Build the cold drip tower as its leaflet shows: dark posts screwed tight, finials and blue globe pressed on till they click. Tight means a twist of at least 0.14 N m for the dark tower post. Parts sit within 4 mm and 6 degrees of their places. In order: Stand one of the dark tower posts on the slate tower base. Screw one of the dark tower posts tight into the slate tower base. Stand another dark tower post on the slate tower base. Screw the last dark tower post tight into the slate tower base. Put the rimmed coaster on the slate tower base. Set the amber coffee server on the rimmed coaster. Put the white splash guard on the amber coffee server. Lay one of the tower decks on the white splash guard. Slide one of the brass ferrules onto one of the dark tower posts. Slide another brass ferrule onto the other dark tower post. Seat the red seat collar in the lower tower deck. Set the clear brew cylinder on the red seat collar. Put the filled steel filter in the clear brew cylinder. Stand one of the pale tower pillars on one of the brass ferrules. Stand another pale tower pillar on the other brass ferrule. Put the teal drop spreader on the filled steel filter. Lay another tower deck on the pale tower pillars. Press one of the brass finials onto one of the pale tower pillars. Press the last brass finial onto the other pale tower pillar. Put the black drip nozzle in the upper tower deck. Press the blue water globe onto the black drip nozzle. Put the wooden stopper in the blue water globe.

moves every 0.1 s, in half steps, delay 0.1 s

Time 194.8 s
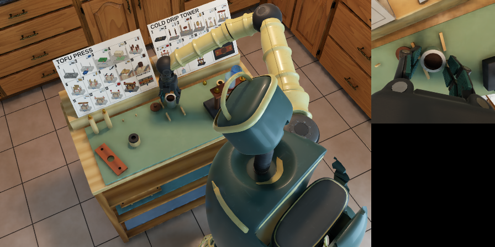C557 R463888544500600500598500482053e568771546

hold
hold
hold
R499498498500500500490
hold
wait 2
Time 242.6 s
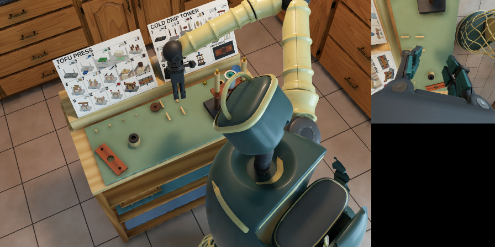C557 R472836510501600501507501400060e578739540

R410544456499528503500e389508499
R409544454499530503505e388514496
R410544456501530502500e390514489
R410544456501528502505
R410544456501528502500
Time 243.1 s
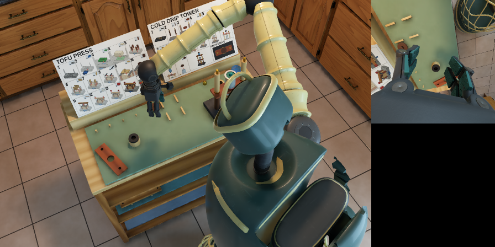C557 R447848498501600500479501402074e546742537

R410542456501528502500
R410544456501528502500
R410544458499530503500
R410544456499530503500
R410544456501528502500
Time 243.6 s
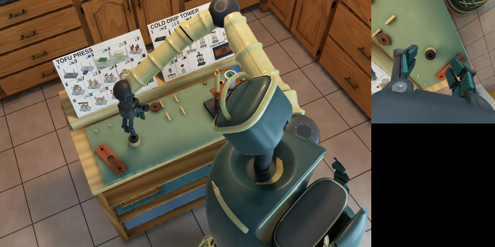C557 R422861485501600500452500412076e517749527

R408544457501528502500
R410544458501528502500
R412542457501528502500
R425542463501524502500
R446546475501518502500
